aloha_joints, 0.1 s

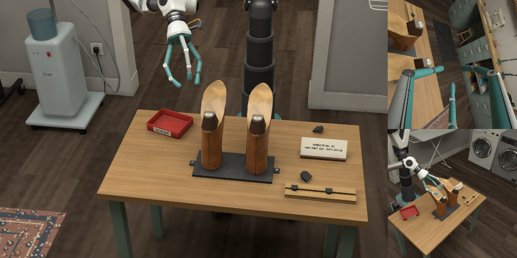R joints 37 50 -42 117 36 -60 92, 701 -212 368, 74 27 -62, 59 -69 41, 52, tips 0 -33 200, 28 16 200, -28 16 200. Torso joints 468. Base. Camera 2132 41 1244, -80 -13 -59, -14 99 -4
[0.649, 0.881, -0.740, 2.050, 0.630, -1.052, 1.603, 0.29, 0.000, -0.033, 0.200, 0.028, 0.016, 0.200, -0.028, 0.016, 0.200, 0.468, 0.000, 0.000, 0.000]

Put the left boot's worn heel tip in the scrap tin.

[0.935, 0.787, -0.883, 1.885, 0.972, -1.318, 1.298, 0.29, 0.000, -0.033, 0.200, 0.028, 0.016, 0.200, -0.028, 0.016, 0.200, 0.468, 0.000, 0.000, 0.000]
